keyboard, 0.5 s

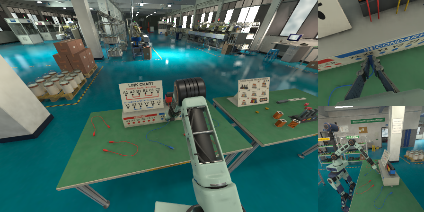R 80 685 692, -11 84 52, 98 1 20, 12. Base. Camera 752, 0 61 79, 100 0 0

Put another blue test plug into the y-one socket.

> r1 s1 z16
